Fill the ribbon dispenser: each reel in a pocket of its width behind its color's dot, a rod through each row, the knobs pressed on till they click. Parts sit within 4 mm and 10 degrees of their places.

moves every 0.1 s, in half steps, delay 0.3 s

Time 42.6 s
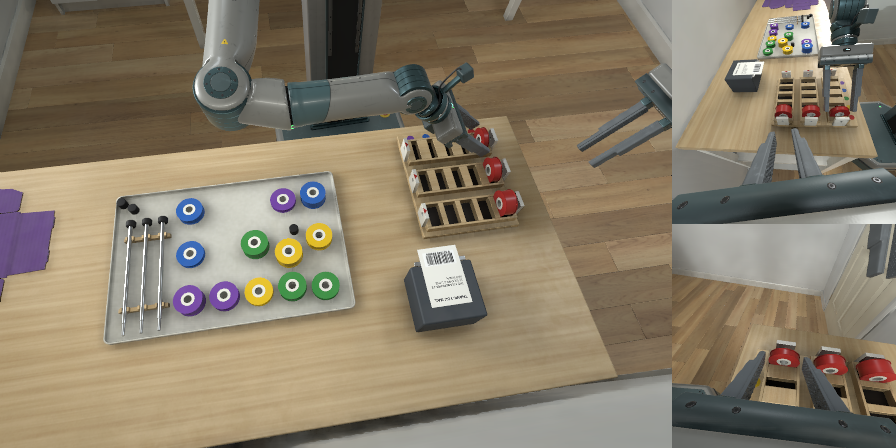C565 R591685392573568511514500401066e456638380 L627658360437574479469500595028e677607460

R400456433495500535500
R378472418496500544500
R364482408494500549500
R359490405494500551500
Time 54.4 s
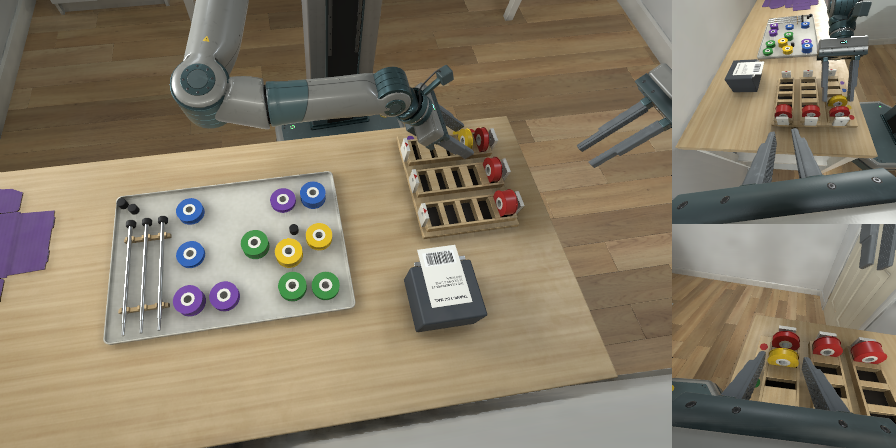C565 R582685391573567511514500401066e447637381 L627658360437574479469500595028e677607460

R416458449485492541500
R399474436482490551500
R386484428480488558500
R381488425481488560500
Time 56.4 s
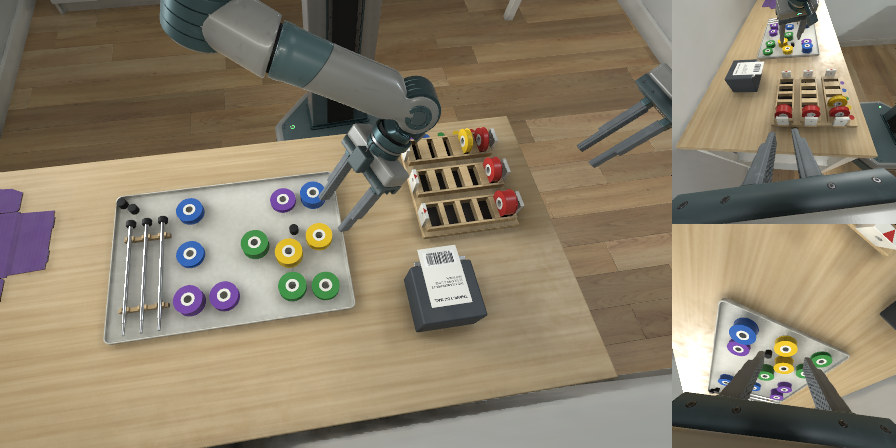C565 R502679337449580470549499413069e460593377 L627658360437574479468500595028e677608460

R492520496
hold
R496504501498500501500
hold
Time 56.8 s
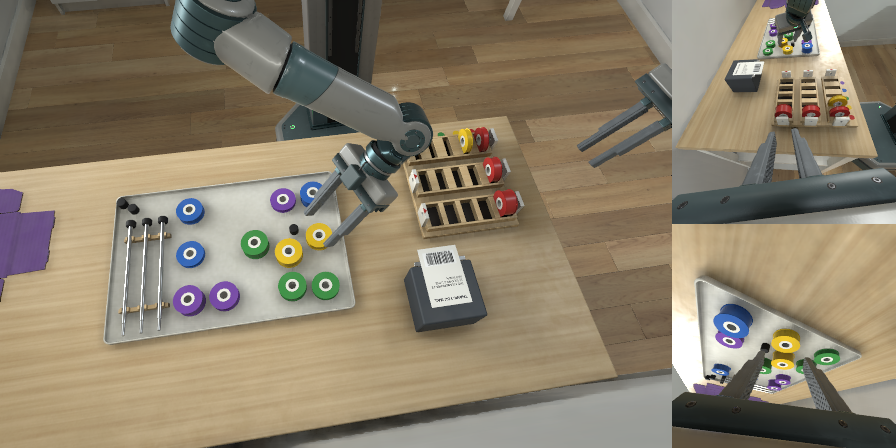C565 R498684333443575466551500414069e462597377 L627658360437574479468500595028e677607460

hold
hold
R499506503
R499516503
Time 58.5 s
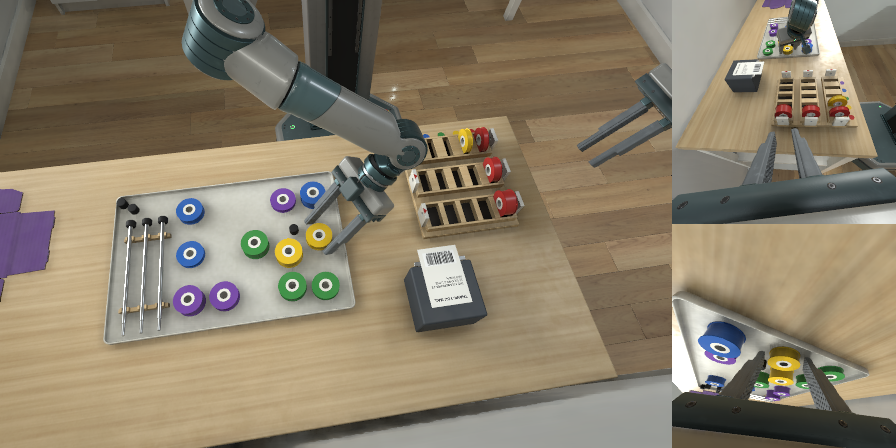C565 R498694333442574466551500414066e464603376 L627658360437574479469500595028e677608460

R497498503500500500490
hold
R498498501
hold
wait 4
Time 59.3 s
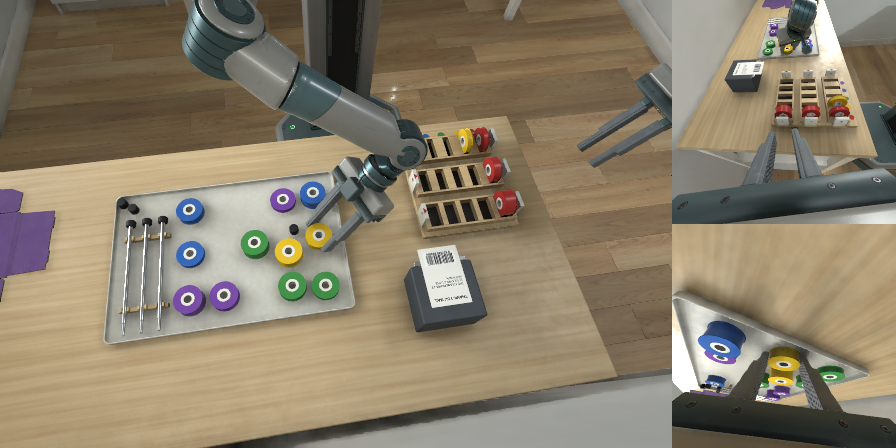C565 R498694333442574466551500414055e464603376 L627658360437574479469500595028e677608460

R499488503e503490501
R499474503e503484501
R501450504501500497500e497464503
R509430507502502493500e493454505
R529420517507504483500e483452506
R553418526509506471500e481454507
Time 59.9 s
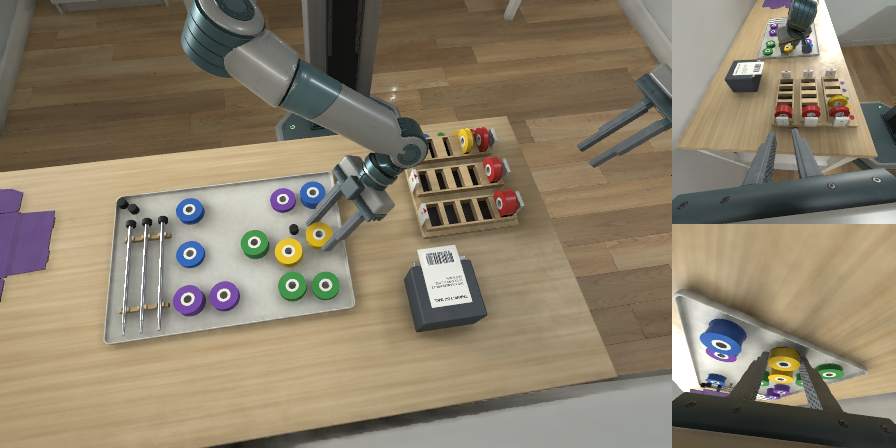C565 R498691333442574466551500414055e464601376 L627658360437574479469500595028e677607460

R581426537515508459500
R603434547518510447500
R616444553520512442500
R621452555521514438500
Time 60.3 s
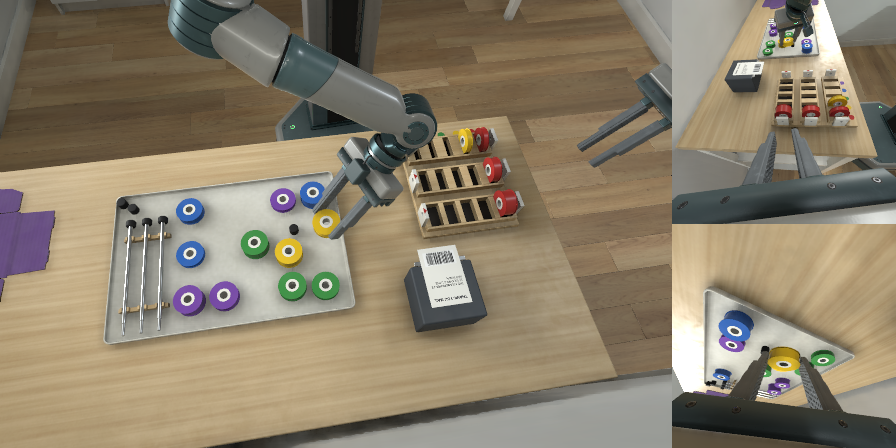C565 R503680336449581470549498413055e461594377 L627658360437574479469500595028e677607460

R623464557523514437500
R625476556524514435500
R627486555524514435500
R627492555522514435500
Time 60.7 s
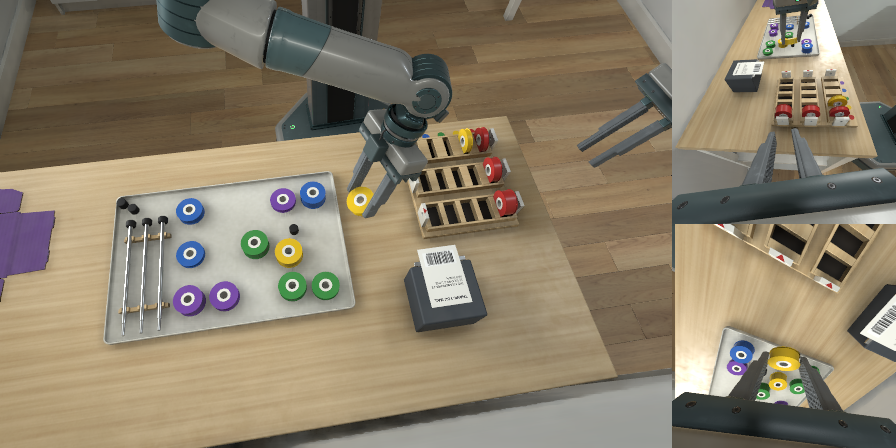C565 R521672344475595481542494410055e458591378 L627658360437574479469500595028e677607460

R629498555522514435500e477562495
R627502555522514435500e482568496
R627506555521512433500
R627506555521512433500
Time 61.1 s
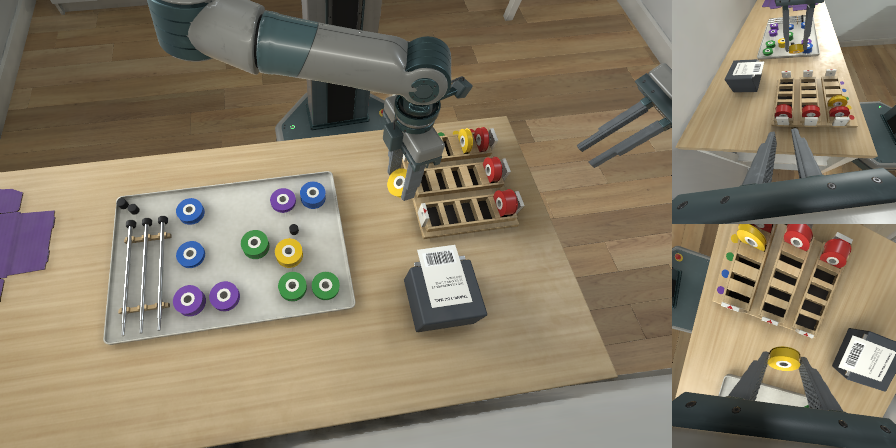C565 R544670353512599496532492405055e453598377 L627658360437574479469500595028e677607460

R627508553521514433500
R624510552522514435500
R614518547521512440500
R600526544518510447500
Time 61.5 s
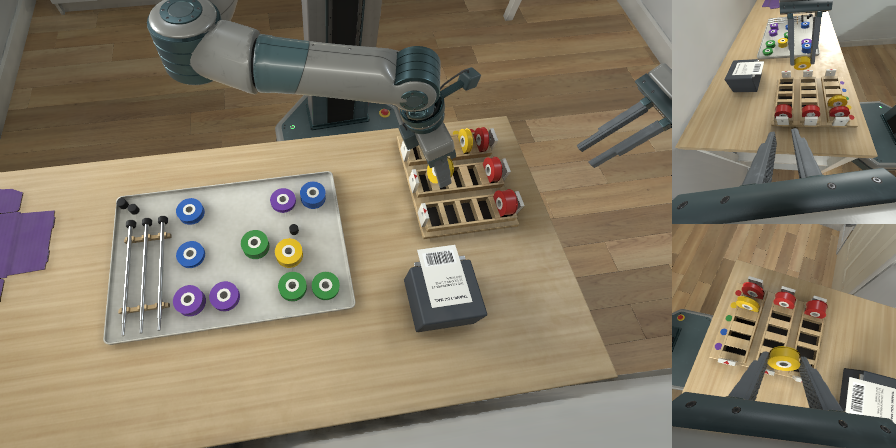C565 R565671362545589505523494403055e451610377 L627658360437574479469500595028e677608460

R575540533513508459500
R552550522508506474500
R530548513505504485500
R515540507
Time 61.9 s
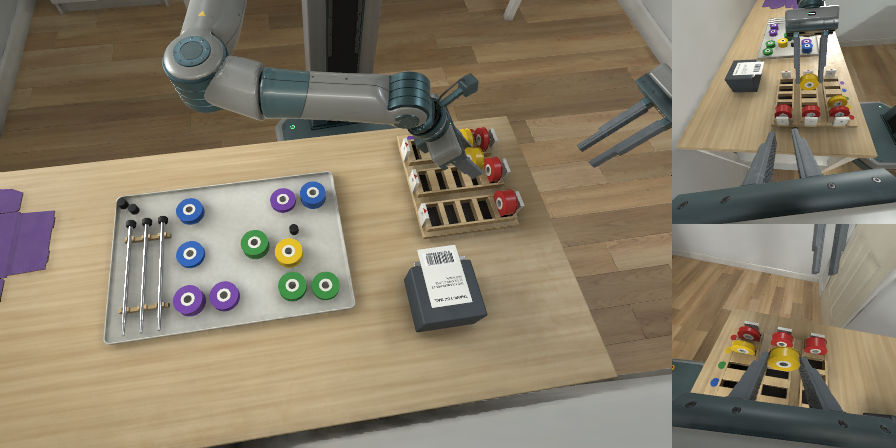C565 R580674368567574510517498401055e451623377 L627658360437574479468500595028e677608460

R506524506
hold
hold
hold
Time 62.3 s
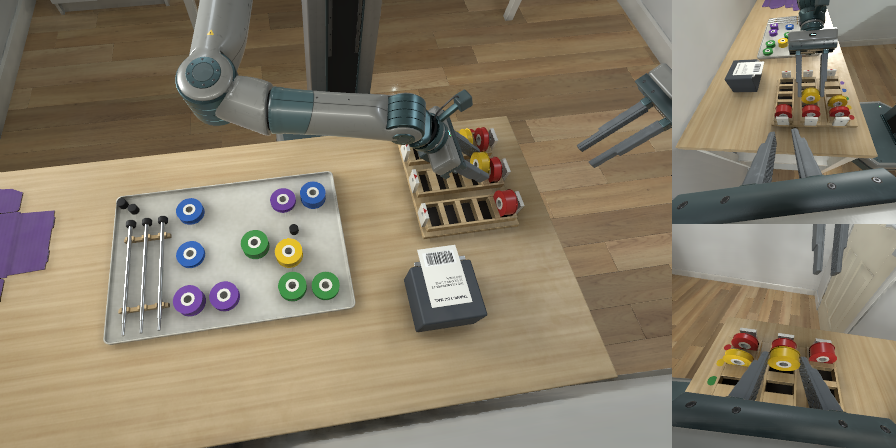C565 R585681370573567511514500401055e452634379 L627658360437574479468500595028e677608460

hold
R498500501499500498500
R500502500
R500506500
R500508500
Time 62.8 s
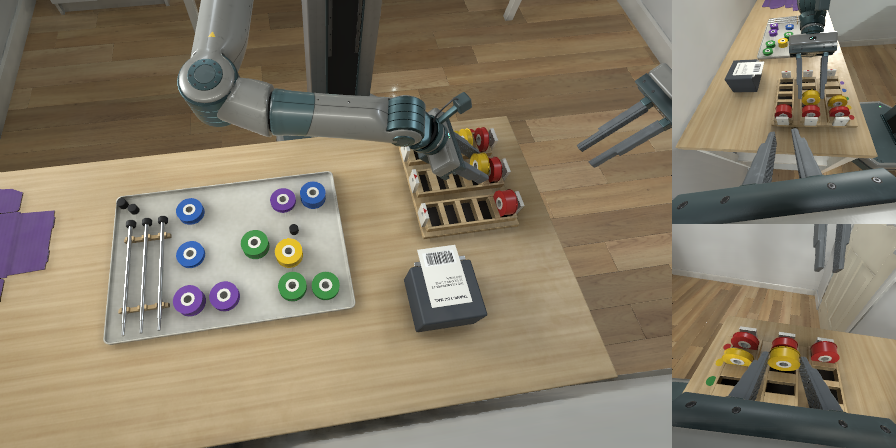C565 R585682370573567511514500401055e452635379 L627658360437574479469500595028e677608460

R498512501
R498512501
R498514501
R498514501
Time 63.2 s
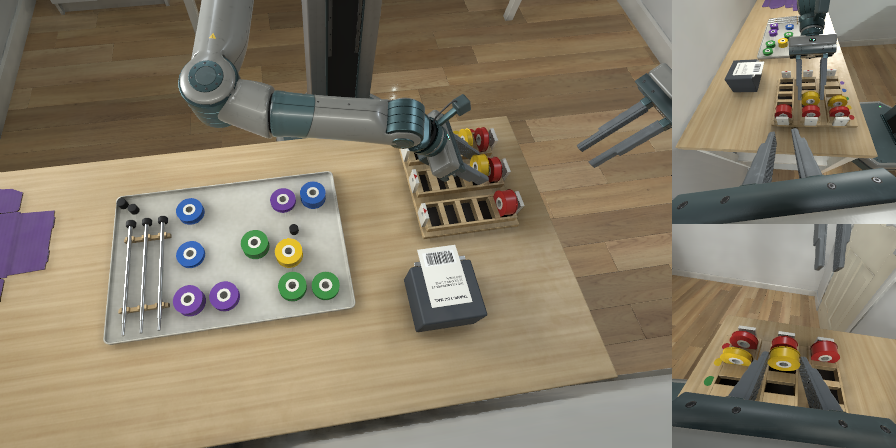C565 R586683370574567511514500401055e452636379 L627658360437574479469500595028e677608460

R497514503
R497512503
R497510503
hold
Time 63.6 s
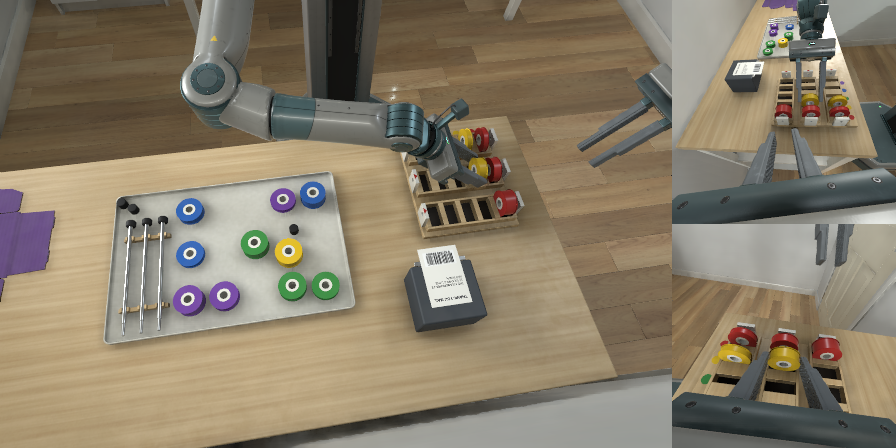C565 R586686370574567511514500401055e452638380 L627658360437574479469500595028e677608460

R498502501499500498514
R498500501499500498511
hold
hold
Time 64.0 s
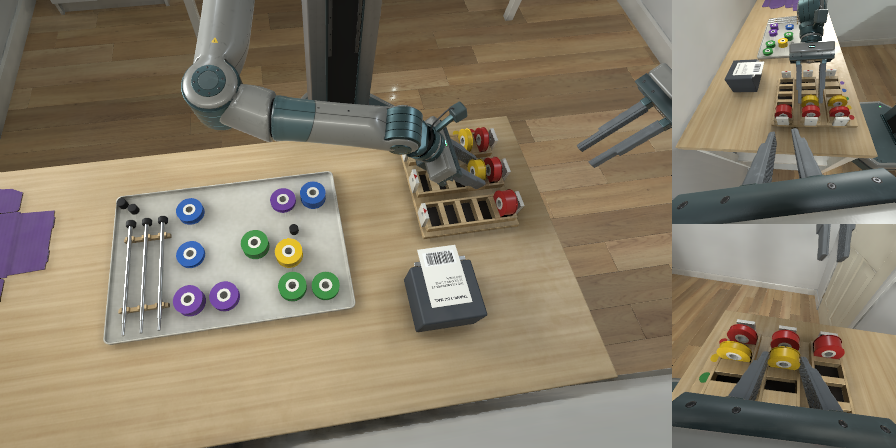C565 R586688370574567511514500401057e452639380 L627658360437574479469500595028e677608460

hold
hold
R499486503e506486498
R497472503e505480496
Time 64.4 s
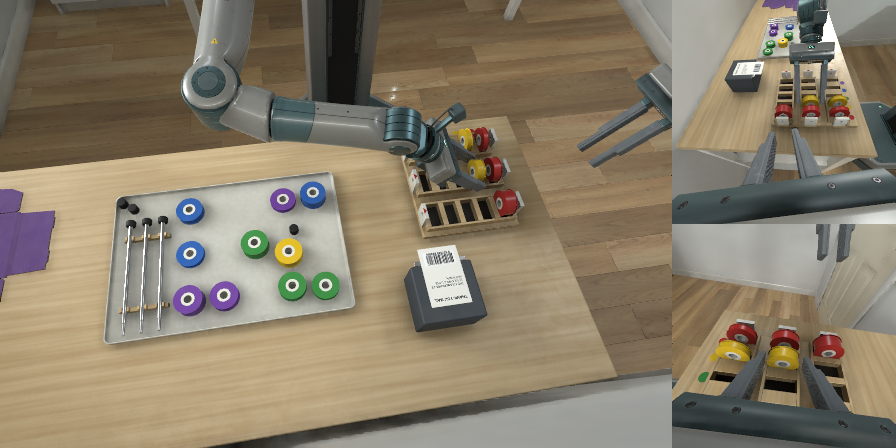C565 R586688370574566510514500401066e452639380 L627658360437574479469500595028e677608460

R489450500497498503500
R477436495494496508496
R454432482490494518500
R427442473485490531500
R397458460480486541500
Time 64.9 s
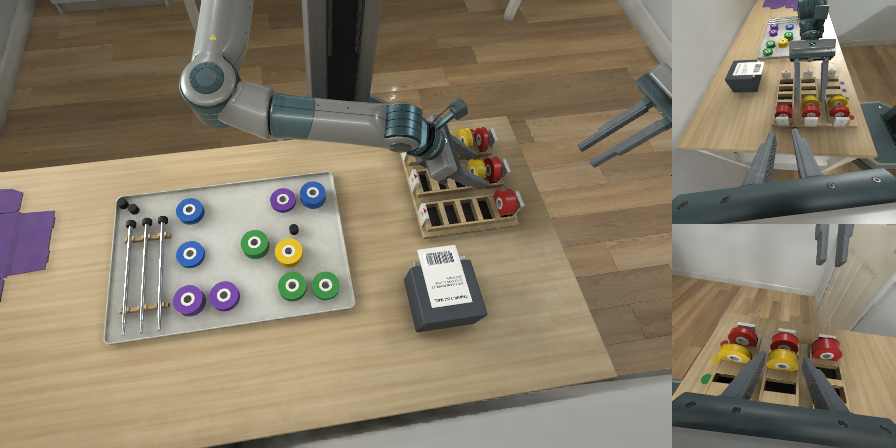C565 R585685370574566511514500401066e452636380 L627658360437574479468500595028e677607460

R375474450477482550500
R359484443475480555500
R355488443474480558500
R352490439472480559500e492410501
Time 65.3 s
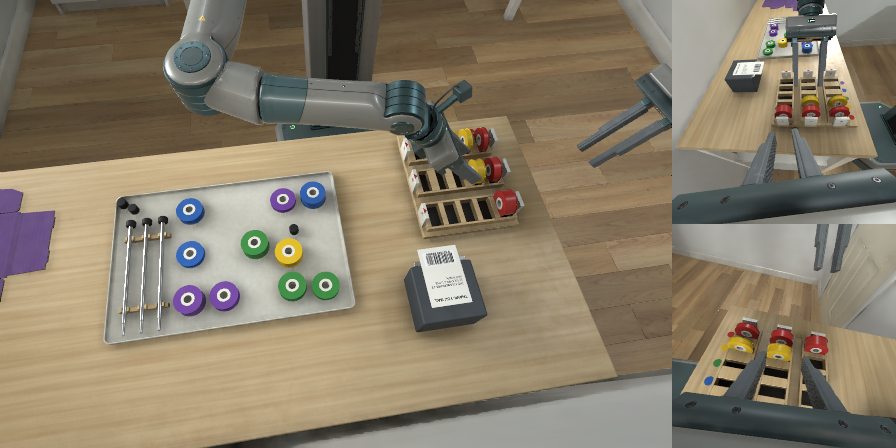C565 R576675366564576508519495402062e449624378 L627658360437574479469500595028e677607460

R349492438472480559500
R349494436472480559500
R350496436472480559500
R351500438470480559500
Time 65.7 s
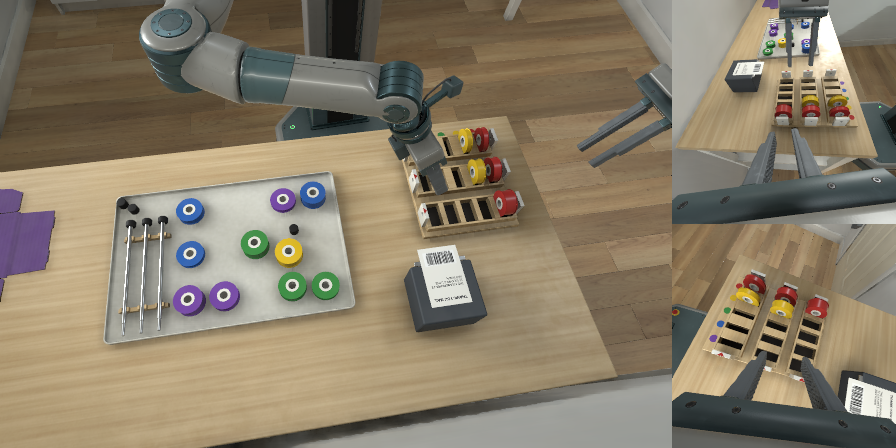C565 R552674355535594500534488407062e445606377 L627658360437574479469500595028e677608460

R350502436470480561500
R350504436470480561500
R350506436470480559500e498464505
R352510435472480559500
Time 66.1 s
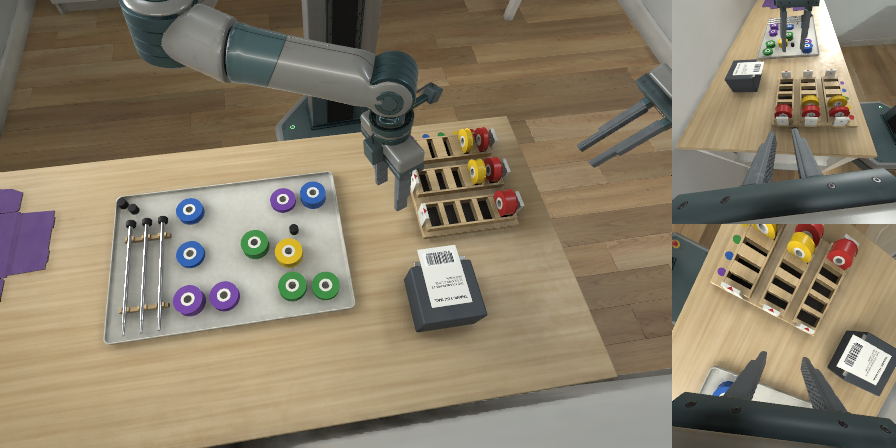C565 R529673345506599487548486414062e443597379 L627658360437574479469500595028e677608460

R352514435472480559500
R359522437473482556500
R370530442474482553500
R395538454477484544500
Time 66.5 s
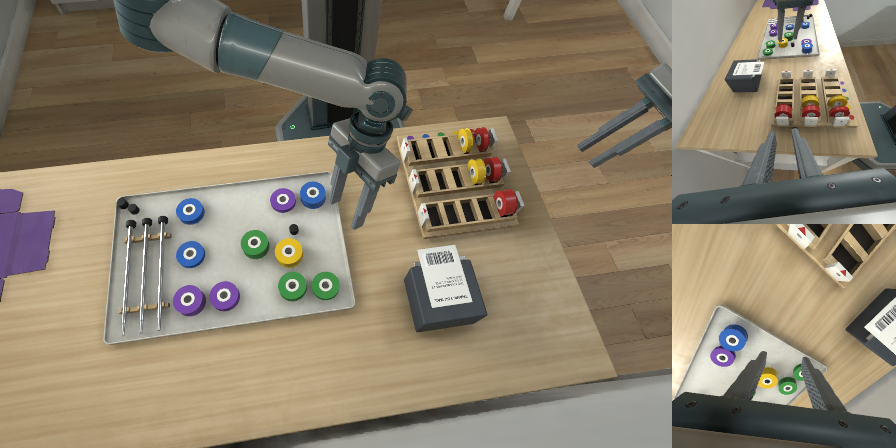C565 R506675335477593470561490421062e441592380 L627658360437574479468500595028e677607460

R420546466482488534500
R451544481
R473536490
R489522498498498505500
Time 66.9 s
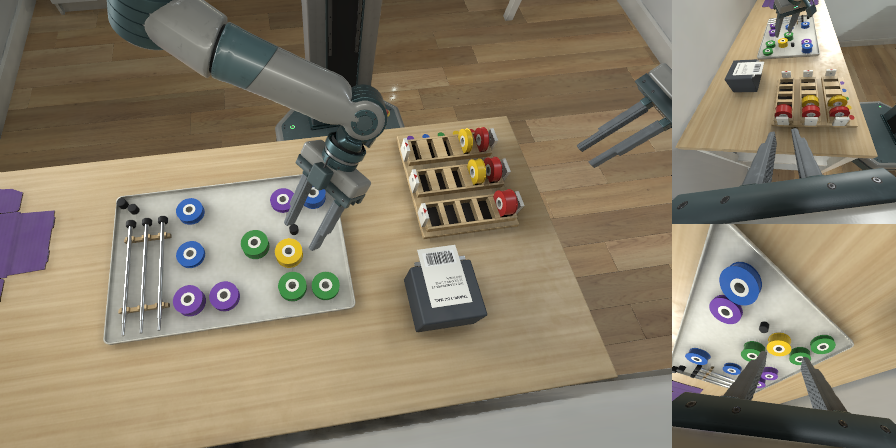C565 R487680325457579456570498428062e440594380 L627658360437574479468500595028e677608460

hold
hold
hold
R498508501
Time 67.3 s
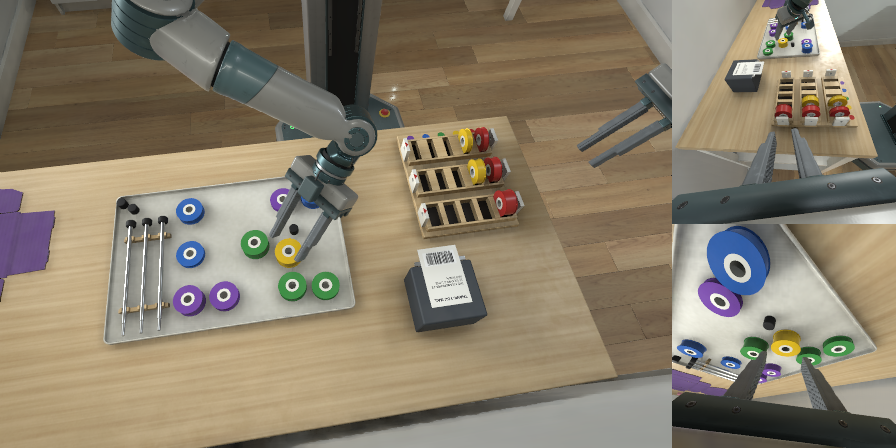C565 R482685323453574452571500430062e441597379 L627658360437574479468500595028e677607460

R498518501
R500534500
R500544500
R498542501
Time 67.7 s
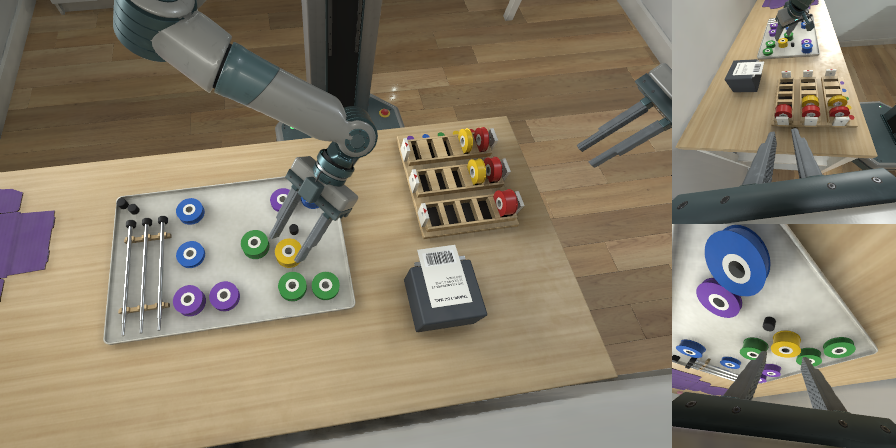C565 R482686323453574452572500430062e441598379 L627658360437574479469500595028e677607460

R498534501
hold
hold
hold
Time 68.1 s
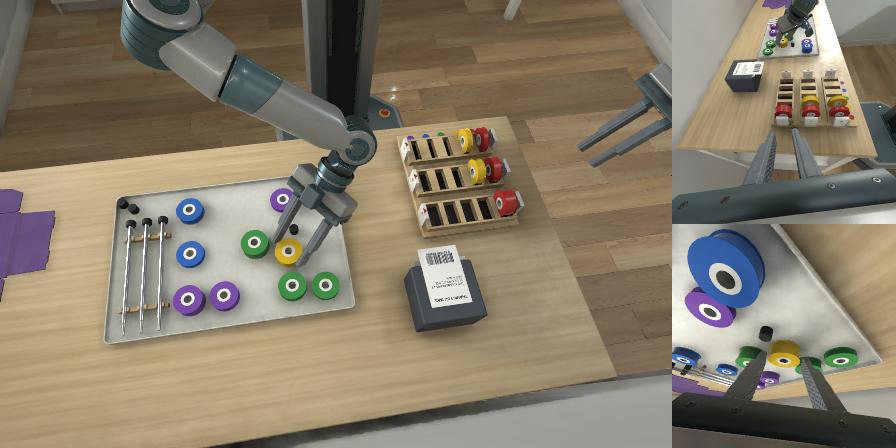C565 R483692323453574452572500430062e442601378 L627658360437574479468500595028e677608460

hold
R499500503500500500460
R499500503500500500460
R499500503500500500490
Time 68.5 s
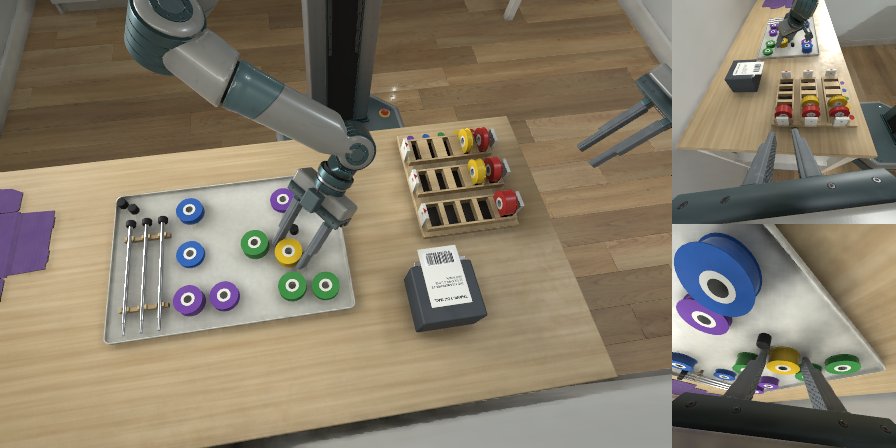C565 R483694323453574452572500430062e442603378 L627658360437574479469500595028e677607460

R496498501500500500490
R496498501500500500490
hold
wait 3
R499498503
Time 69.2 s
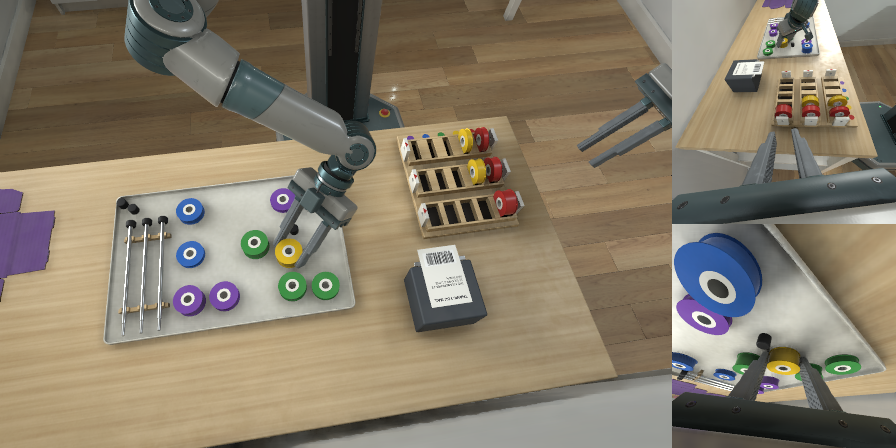C565 R483694323453574452572500430055e443603378 L627658360437574479468500595028e677608460

hold
R499488503
R501474502501500497500
R505448502
R515428505504502492500
R539414514509506482500
R569412521514512472500
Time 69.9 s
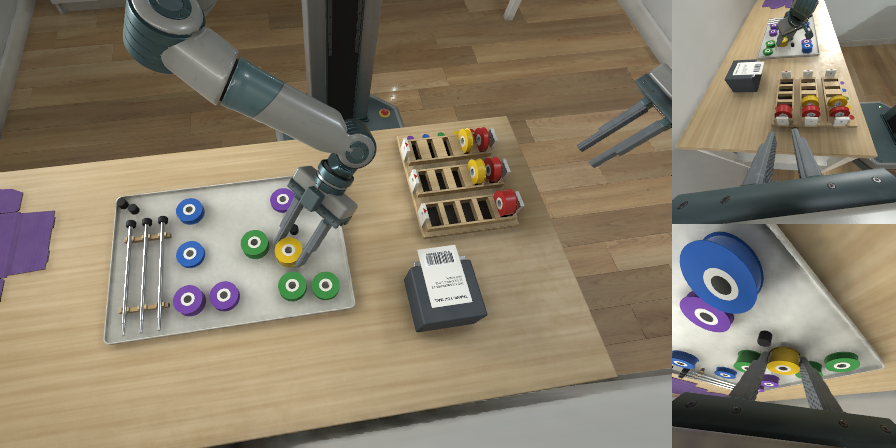C565 R483691323453575452572500430055e442601378 L627658360437574479469500595028e677607460

R601418528520516459500e518460502
R626428534525518451500
R642444537529520443500
R649456539530520441500
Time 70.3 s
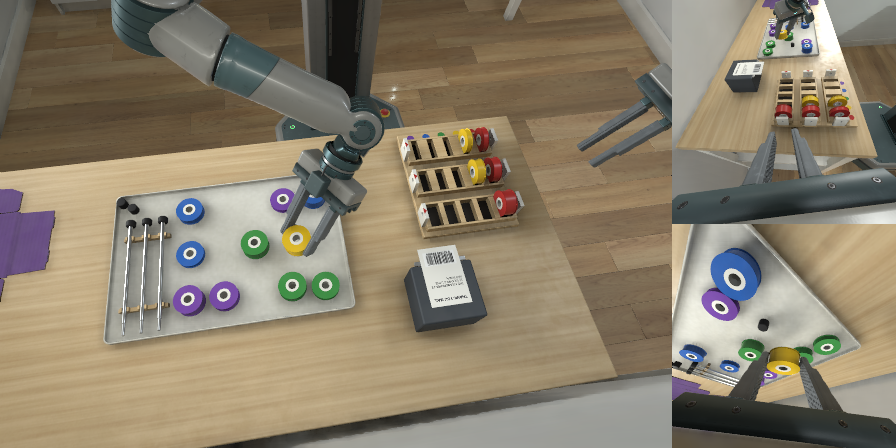C565 R490680325459581458569497427055e441595379 L627658360437574479469500595028e677607460

R650472541530520439500
R652482540530520439500
R652490540530522439500
R653494538530522439500
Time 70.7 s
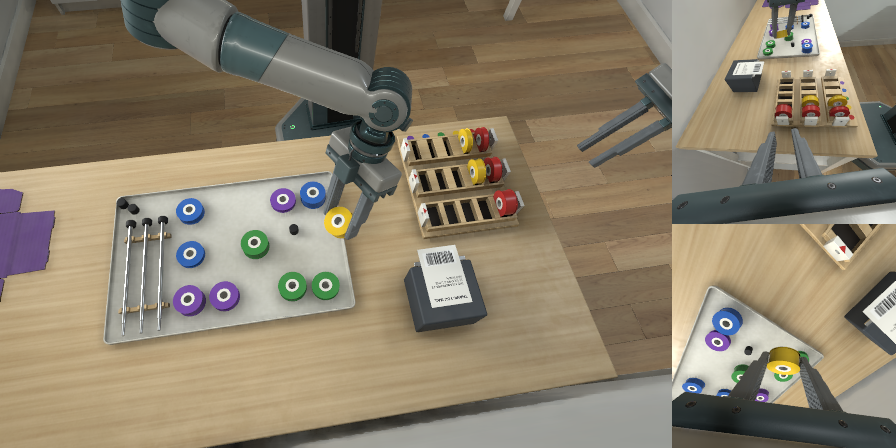C565 R512671331481595475558490419055e445592379 L627658360437574479468500595028e677607460

R653498538530522439500e528560490
R653500538530522439500e529562492
R652504536530522439500
R652506536529522437500
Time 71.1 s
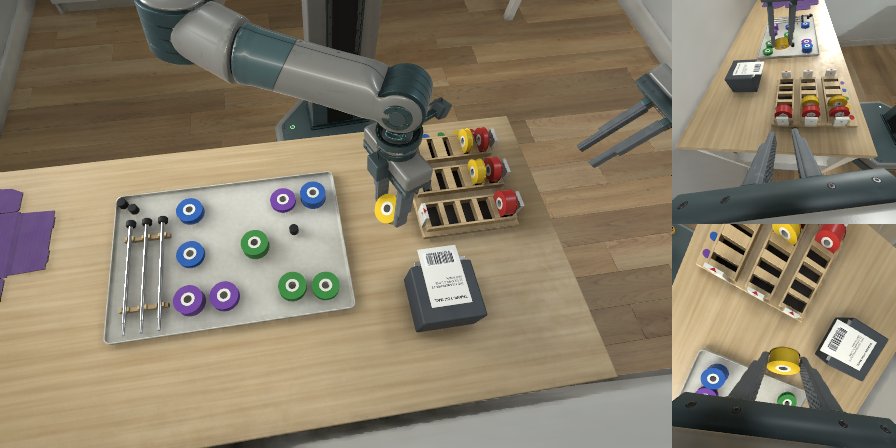C565 R539669338515599493543487410055e451600377 L627658360437574479468500595028e677607460

R652508536529522437500
R649512533528522440500
R640520532527522444500
R624530529523520450500
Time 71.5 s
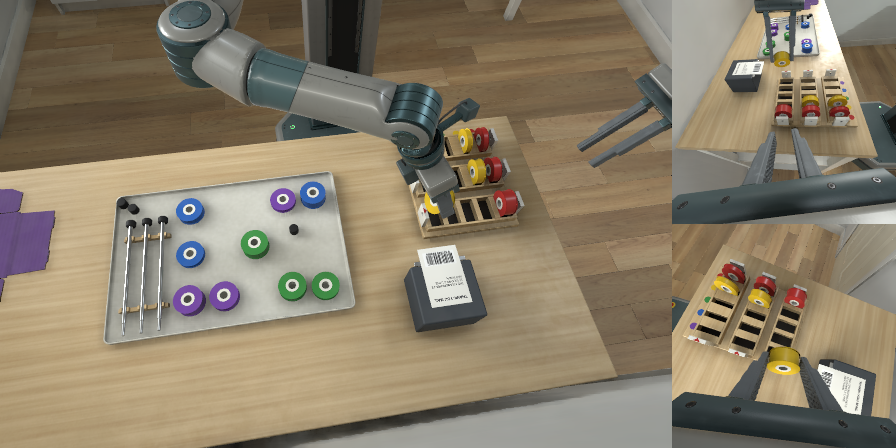C565 R564670343546589505528491404055e455611376 L627658360437574479468500595028e677608460

R595542522517514462500
R567552515510510473500
R537552510505506485500
R519542506
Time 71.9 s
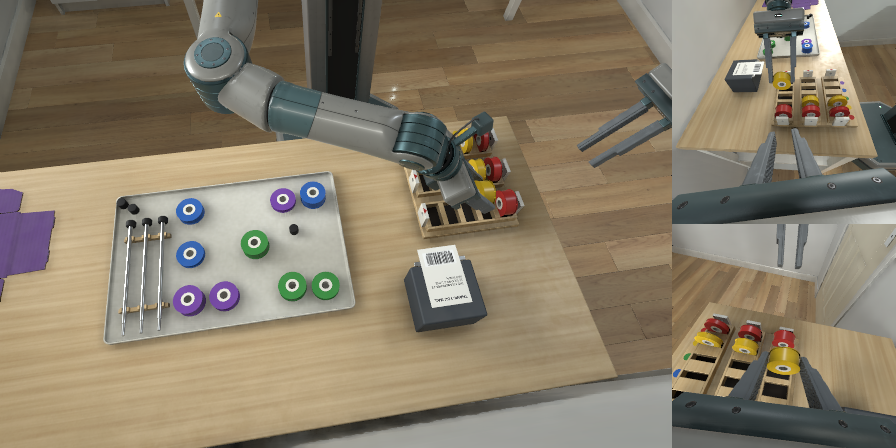C565 R584674348569572510516499401055e460626377 L627658360437574479468500595028e677608460

R508524504
R501512504499500498500
hold
hold
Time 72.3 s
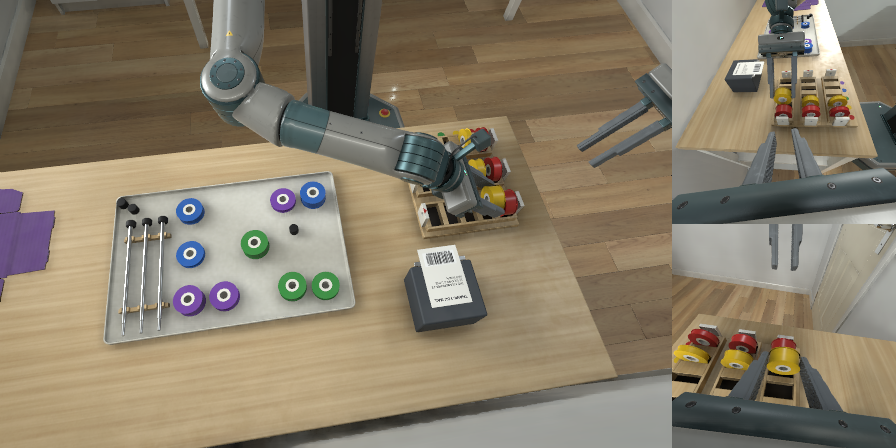C565 R590681349573567510514500401055e462634378 L627658360437574479468500595028e677608460

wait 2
R498500501
R499502503500498500500
R499508503
R497510503
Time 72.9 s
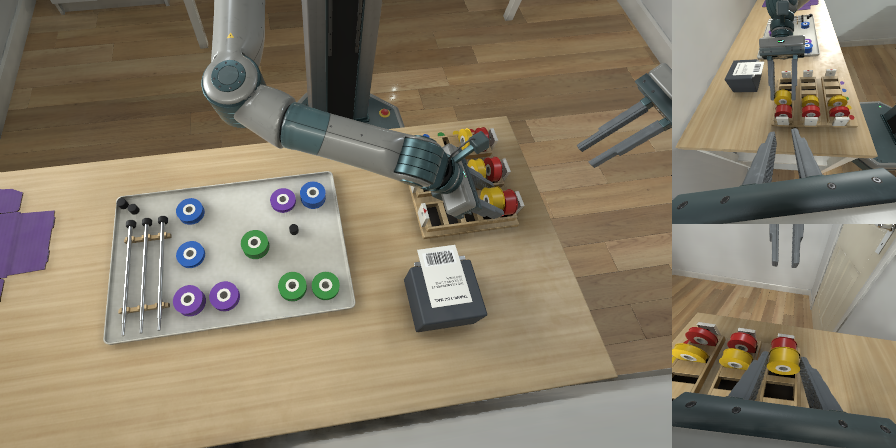C565 R590682349574567510514500401055e462635379 L627658360437574479469500595028e677608460

R496512501
R496512501
R496514501
R498514501
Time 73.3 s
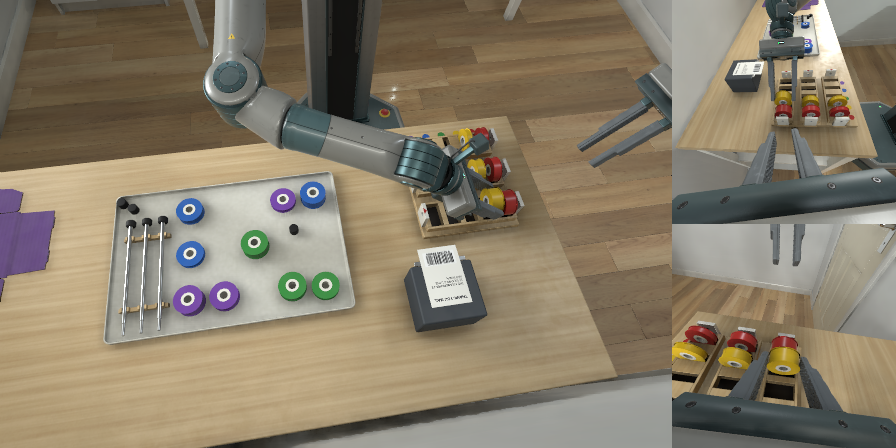C565 R590683349573567511515500401055e463636379 L627658360437574479468500595028e677608460

R498514501
R499512503
hold
R497504503500500500514
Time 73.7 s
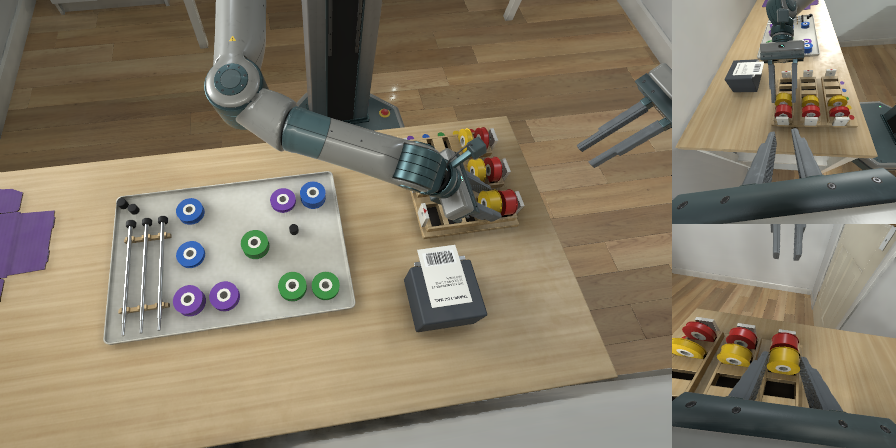C565 R590686349573567511515500401055e463637379 L627658360437574479469500595028e677608460

R497500503500500500511
hold
hold
hold
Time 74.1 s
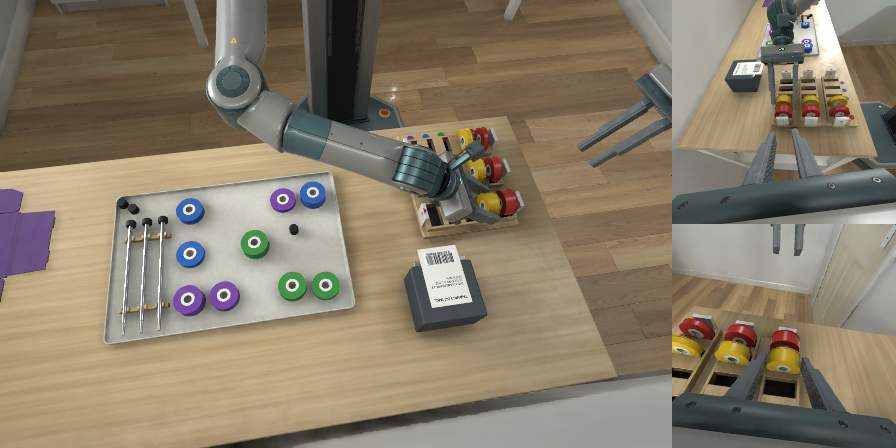C565 R590687349573567511515500401069e463638379 L627658360437574479469500595028e677608460

hold
R498486501
R496470501
R489446498499500503500
R474428492497500510503
R444422479495498523500
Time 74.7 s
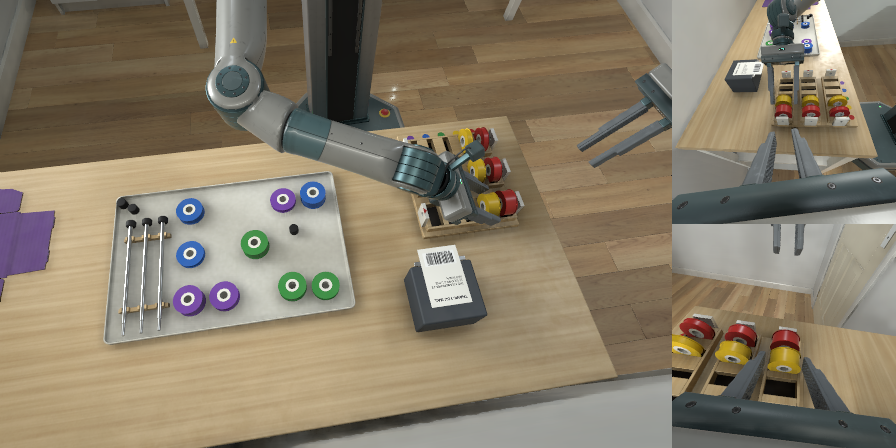C565 R590686349573567511515500401066e463637379 L627658360437574479468500595028e677608460

R410428468494498536500
R379444455490496550500
R356458446487496560500
R344470440487496566500e507390495 Le497502491
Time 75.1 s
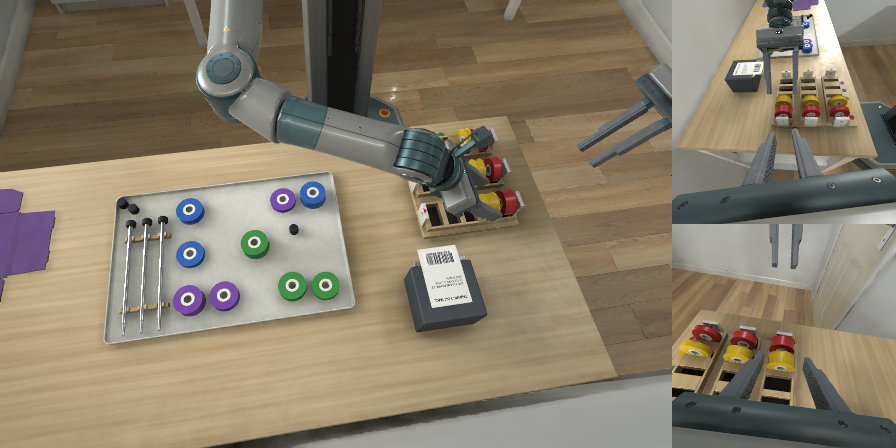C565 R585677347569572510515499401069e461630378 L627658360437574479469500595028e677608460

R337480438486496569500e515398499
R334486437486496570500 Le497500492
R332490438486496570500e527426503
R332492436486496570500e531442504
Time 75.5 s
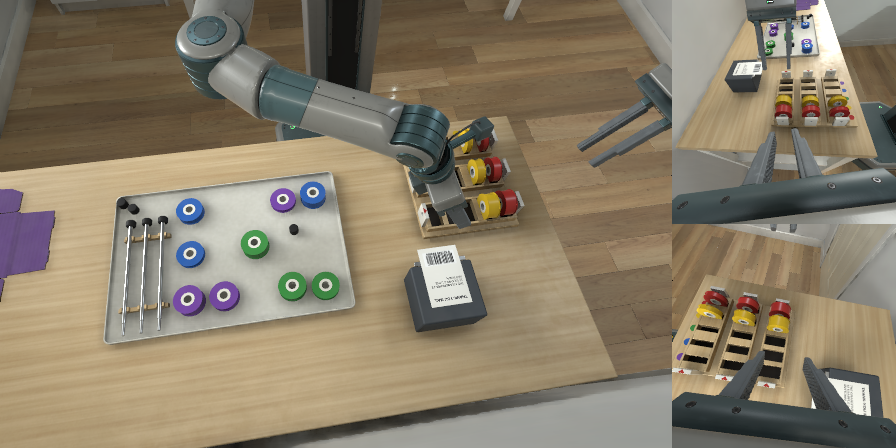C565 R563671338543590506518498402069e459613376 L627658360437574479469500595028e677608460

R330498437486496570500
R332502436486496570500
R333504435485496571500
R334514437485496571500
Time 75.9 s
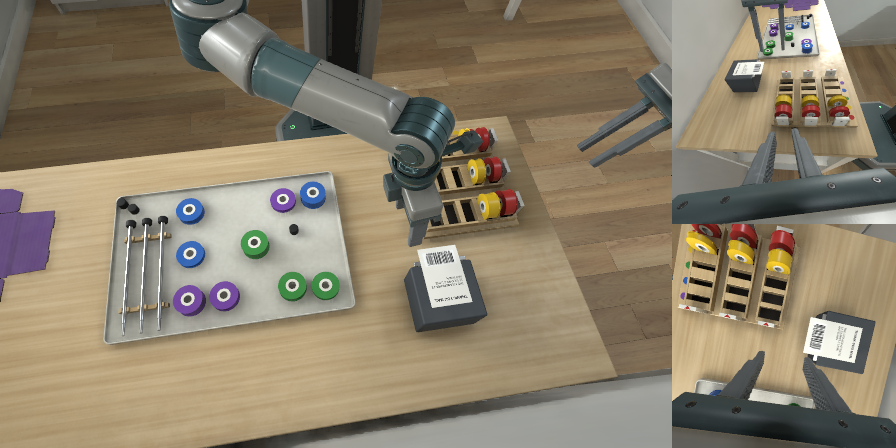C565 R535670327503600498521497402069e461598377 L627658360437574479468500595028e677608460

R334522437485496571500
R339536440486496569500
R349546443487496566500
R375556452489496555500
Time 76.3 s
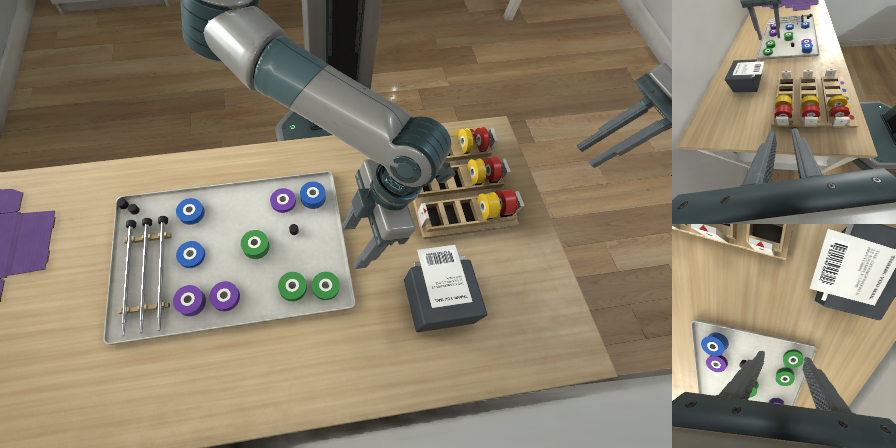C565 R509672316467594490524498403069e465596377 L627658360437574479468500595028e677608460

R405560465491496541500
R442554480494496525500
R469544490
hold
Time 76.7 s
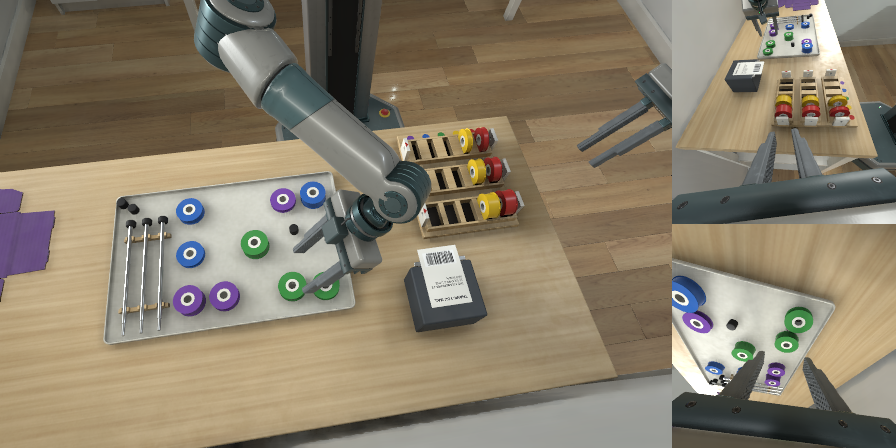C565 R488680308440579484526500403069e469603376 L627658360437574479468500595028e677608460

R494512500
R496504501
hold
hold
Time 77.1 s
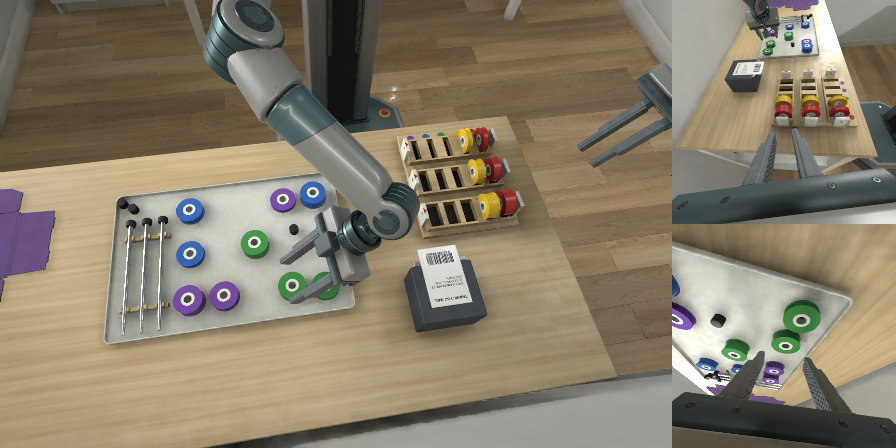C565 R485685306436575482527500404069e471606376 L627658360437574479468500595028e677608460

hold
R499506503
R499516503501500502500
R499532503
R499544503
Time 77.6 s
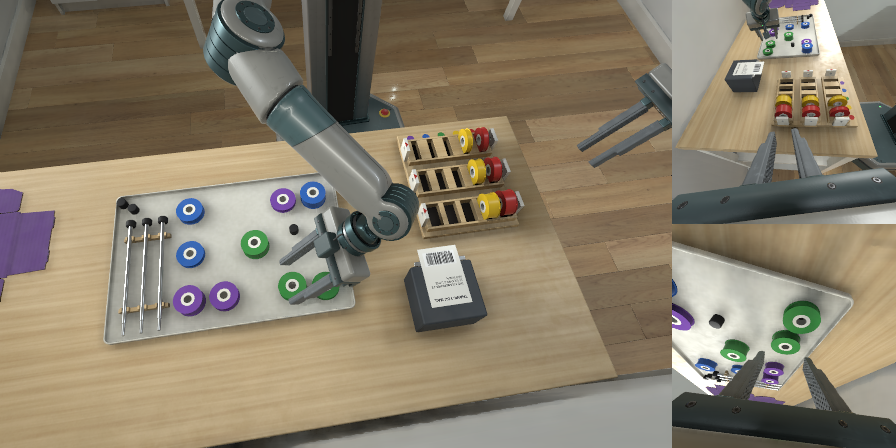C565 R485686306436575482527500404069e471607376 L627658360437574479469500595028e677608460

R499542503
R497532503
R497520503
hold
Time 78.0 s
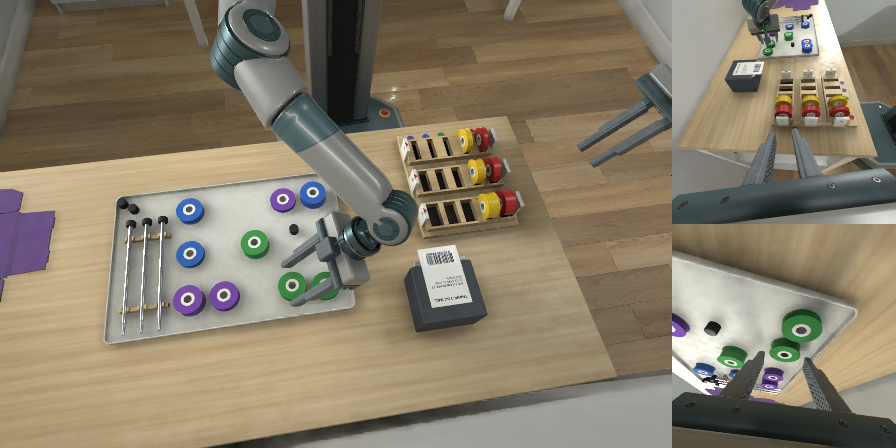C565 R485692306435574482527501404069e473611376 L627658360437574479468500595028e677608460

hold
hold
R499498503498500501460
R497498503498500501460
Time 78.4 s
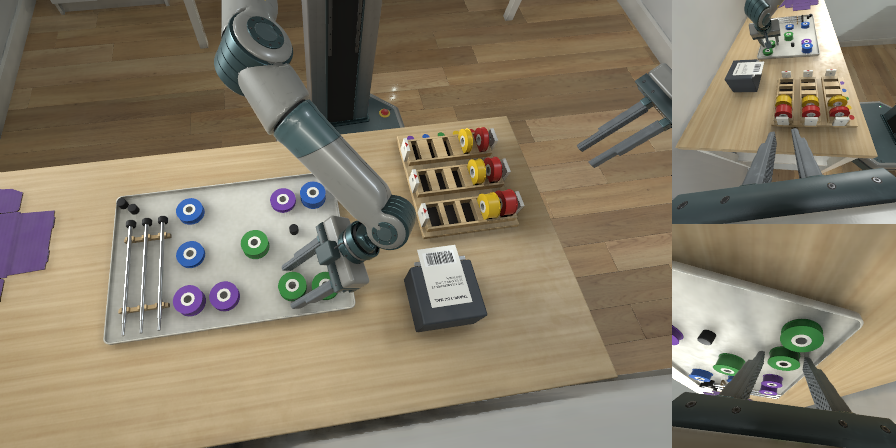C565 R485694306435574482527501404069e473613376 L627658360437574479469500595028e677608460

R497498503500500500460
R497498503500500500490
R497498503500500500490
R499498503500500500490
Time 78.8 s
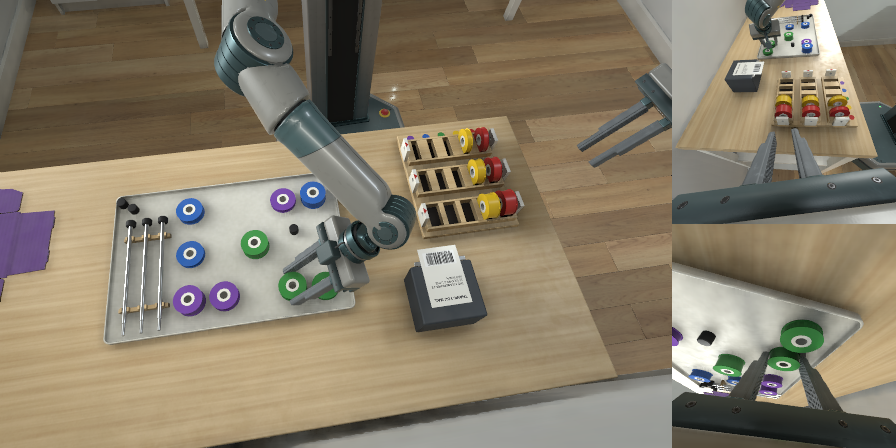C565 R485694306435574482527500404054e473613376 L627658360437574479468500595028e677608460

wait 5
R496488501
R497474503499500498500
R502450506
R510430511502500493500
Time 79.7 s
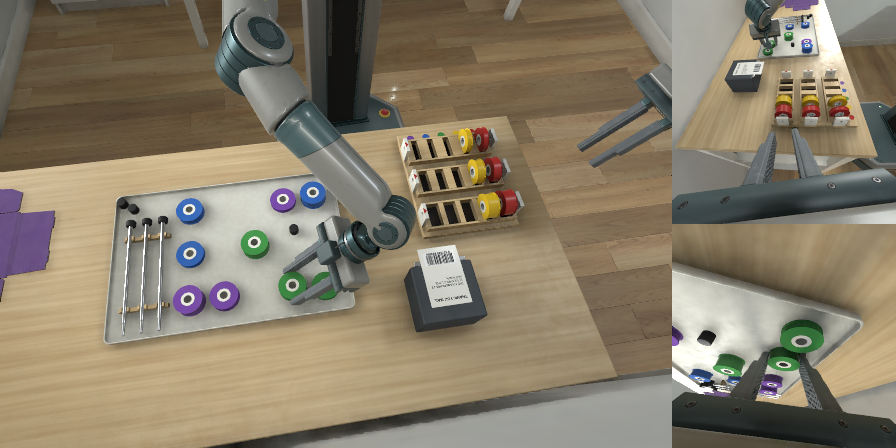C565 R485694306435574482527500404054e473613376 L627658360437574479469500595028e677608460

R530416526505502483500
R555412542507502470500
R583418562508504457500
R605428578511504447500
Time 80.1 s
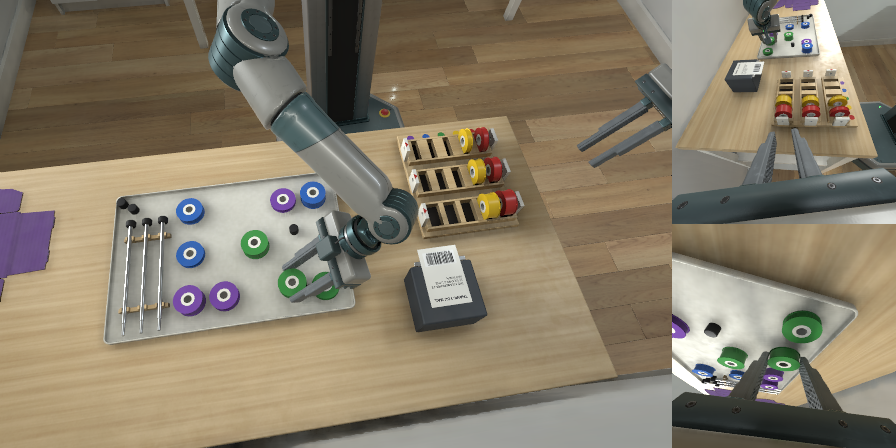C565 R486687307436575482527500404054e470606376 L627658360437574479469500595028e677608460

R619442588513504440500
R627454591514504436500
R632468594515506433500e448492503
R635480595516506431500e449510501
